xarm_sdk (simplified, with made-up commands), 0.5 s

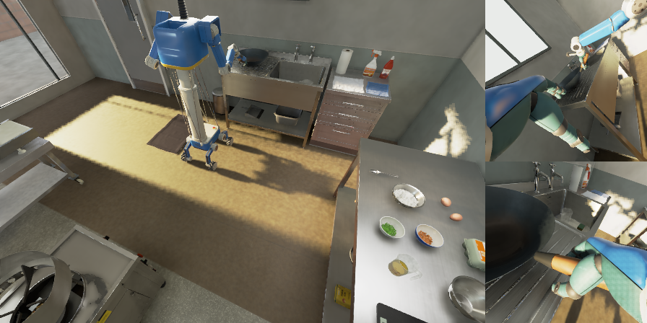R 535 -297 804, 38 19 -90, 16 -98 -14, 35, tips 15 18 124, 21 70 125, 5 67 125. L 295 226 876, 30 -36 -88, -57 67 -47, 96, tips 15 12 123, 21 -106 124, 4 -106 125. Base. Camera -1550 -1213 1724, 61 28 -75, 39 -92 -2
right.set_servo_cartesian([534.9, -297.5, 803.7, -171.0, -23.9, 5.5])
right.set_gripper_position(313)
right.move_thumb(14.8, 18.0, 123.7)
right.move_index(21.2, 70.0, 125.0)
right.move_middle(5.0, 66.8, 125.3)
left.set_servo_cartesian([295.0, 226.1, 876.1, -151.8, -0.2, -140.0])
left.set_gripper_position(850)
left.move_thumb(15.1, 12.0, 123.1)
left.move_index(21.2, -105.6, 124.2)
left.move_middle(4.1, -106.2, 125.3)
base.move(0.0, 0.0, 0.0)

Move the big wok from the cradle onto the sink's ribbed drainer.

right.set_servo_cartesian([529.6, -299.4, 815.2, -171.0, -24.0, 5.4])
right.set_gripper_position(388)
right.move_thumb(14.8, 18.0, 124.7)
right.move_index(21.3, 76.4, 125.3)
right.move_middle(4.3, 76.2, 125.1)
left.set_servo_cartesian([295.1, 226.0, 876.3, -151.8, -0.1, -140.0])
base.move(-0.1, 0.0, 0.0)
